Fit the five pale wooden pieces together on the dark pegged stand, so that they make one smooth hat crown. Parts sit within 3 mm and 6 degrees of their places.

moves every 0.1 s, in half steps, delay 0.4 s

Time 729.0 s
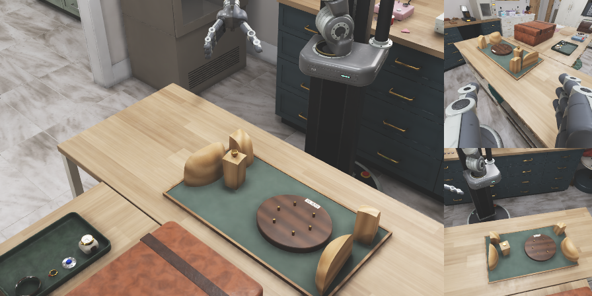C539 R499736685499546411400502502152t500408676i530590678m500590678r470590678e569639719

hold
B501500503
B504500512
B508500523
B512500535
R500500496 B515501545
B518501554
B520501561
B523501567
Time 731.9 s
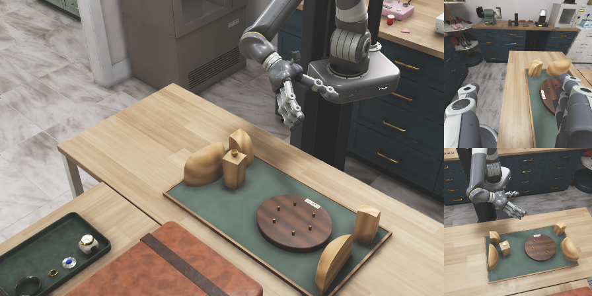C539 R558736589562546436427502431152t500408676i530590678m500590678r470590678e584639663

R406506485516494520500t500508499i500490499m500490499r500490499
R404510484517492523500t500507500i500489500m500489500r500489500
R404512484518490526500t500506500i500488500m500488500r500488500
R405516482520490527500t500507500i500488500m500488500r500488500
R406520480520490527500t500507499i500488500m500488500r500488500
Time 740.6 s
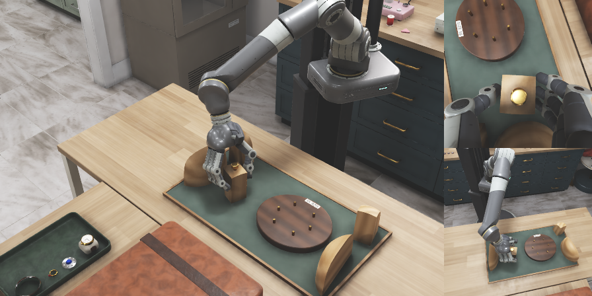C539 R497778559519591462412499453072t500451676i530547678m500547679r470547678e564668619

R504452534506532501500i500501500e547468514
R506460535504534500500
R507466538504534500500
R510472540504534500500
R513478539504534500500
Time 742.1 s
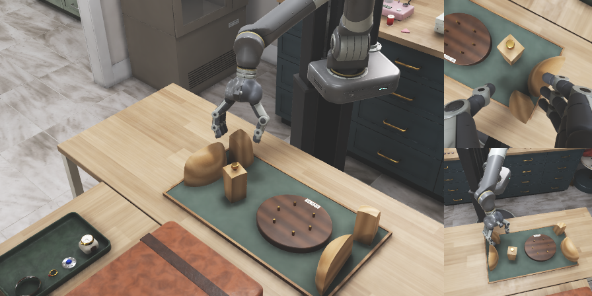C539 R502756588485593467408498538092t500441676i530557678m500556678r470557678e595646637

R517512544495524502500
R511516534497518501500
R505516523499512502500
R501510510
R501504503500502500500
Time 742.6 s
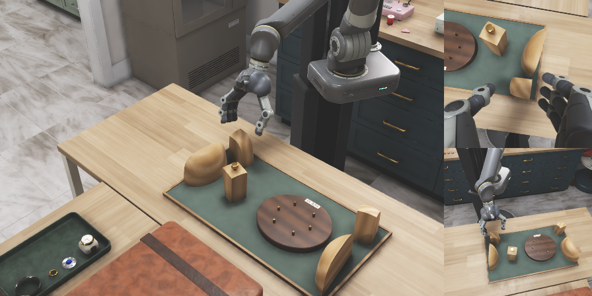C539 R507757602473591469423499564092t500441676i530557678m500556678r470557678e605642647

hold
hold
hold
hold
R495524493t500505500i500495500m500495500r500496500
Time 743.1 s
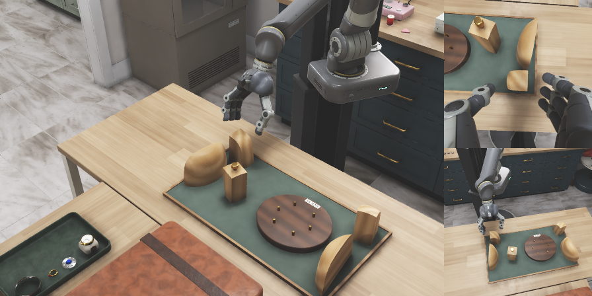C539 R508760607470591470429500570092t500441676i530557678m500556678r470557678e607641649

R490548485
R486560483t500505500r500496500
R488558484t500505500i500495500m500495500r500495500
R491546488t500505500i500495500m500495500r500495500
R493530492t500505500i500495500m500495500r500495500
R497514496t500505500i500495500m500495500r500495500
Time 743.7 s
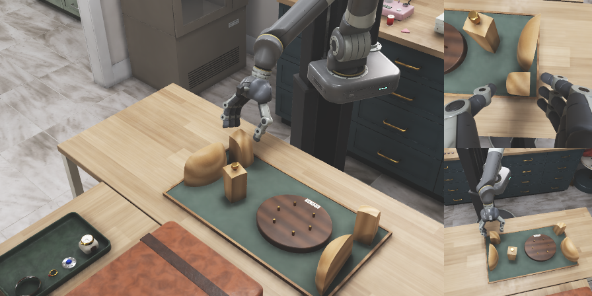C539 R506767604470591470429500570085t500445676i530553678m500553678r470554678e603642646

R500504500t500505500i500495500m500495500r500495500
Rt500505500i500495500m500495500r500495500
Rt500505500i500495500m500495500r500495500
Rt500505500i500495500m500495500r500495500
Rt500505501i500495500m500495500r500495500
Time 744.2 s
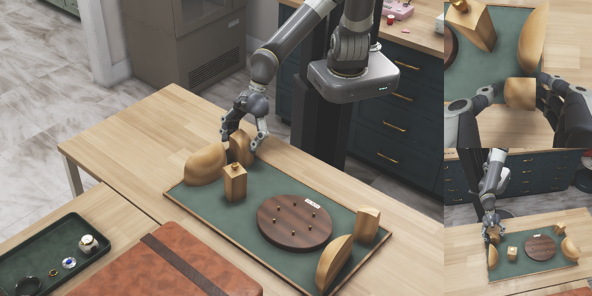C539 R504776602470591470429500570072t500451676i530546678m500546678r470547678e596646638

Rt500505501i500495500m500495500r500495500
Rt500505500i500495500m500494500r500495500
Rt500505500i500494500m500500499r500494500
Rt500501500i500494500r500499500
Rt500506499i500497499m500496499r500497499
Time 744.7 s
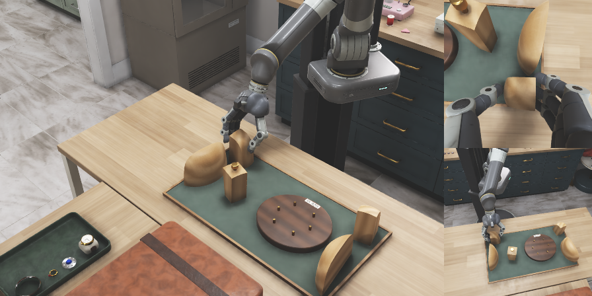C539 R504776602470591470429500570059t500458676i530539678m500539678r470540678e596646638

Rt500518496i500492498m500489499r500491498
Rt500529491i500486496m500484497r500484496
Rt500532489i500484496m500483497r500483496
R501496498t500532489i500483496m500482496r500482496
R506480489
R513460475
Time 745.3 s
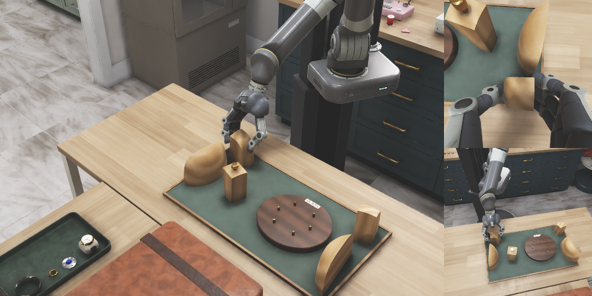C539 R504776602470591470429500570052t500461676i530535678m500536678r470537678e596646638

R529454452
R540458428
R545466413e564518471
R547474410e561524463
R548480408e557528463
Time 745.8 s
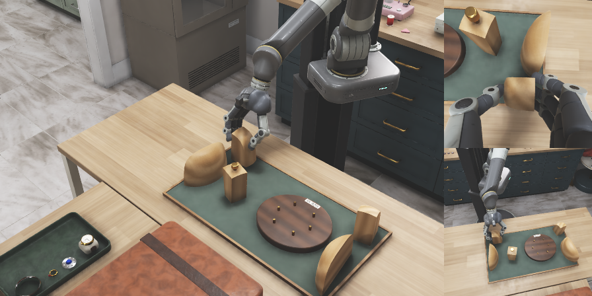C539 R506770598470591470429500570050t500462676i530535678m500536678r470537678e599645639

R548484408e552530463
R548488408e549534465
R551490407e544536465
R551492407e543538464
R548494408
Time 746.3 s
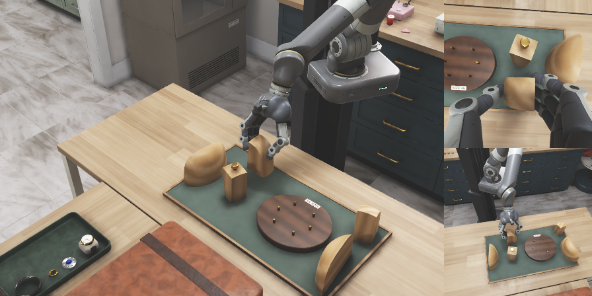C539 R520763574470591470429499570050t500462676i530535678m500536678r470537678e616650632

R548496408
R548498408
R550500409
R549502411
R543504421
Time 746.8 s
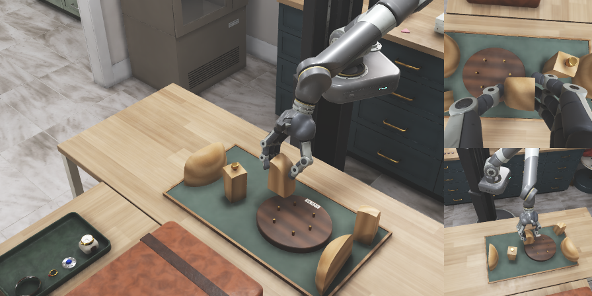C539 R534761548470591471429499570050t500462676i530535678m500536678r470537678e629661621

R535506432
R524508452
R516510470
R508506486
hold
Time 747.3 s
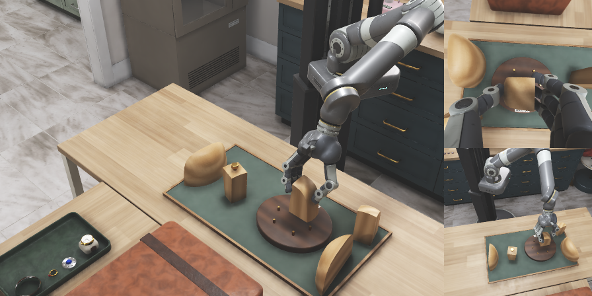C539 R547761524470591471429499570050t500462676i530535678m500536678r470537678e636673612

hold
hold
hold
hold
R500500500
